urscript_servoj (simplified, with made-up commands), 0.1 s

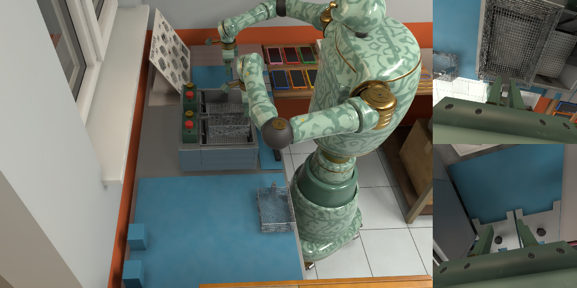R joints 68 62 -69 100 111 -107 70, 460 -358 135, 0 0 -100, 0 -100 0, 50. L joints 93 20 -84 105 129 -118 125, 412 38 239, 0 1 -100, -1 -100 -1, 16. Torso joints 371. Base. Camera 553 1066 1226, -2 -66 -75, -100 4 -1
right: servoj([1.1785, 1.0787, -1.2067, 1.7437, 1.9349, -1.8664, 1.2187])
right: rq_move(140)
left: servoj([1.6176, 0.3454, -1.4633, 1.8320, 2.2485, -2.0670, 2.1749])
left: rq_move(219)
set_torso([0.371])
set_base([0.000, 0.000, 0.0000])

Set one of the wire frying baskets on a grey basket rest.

right: servoj([1.1787, 1.0792, -1.2067, 1.7452, 1.9349, -1.8664, 1.2199])
left: servoj([1.5874, 0.3564, -1.4612, 1.8362, 2.2121, -2.0521, 2.1567])
left: rq_move(255)
set_base([0.000, 0.000, -0.0002])
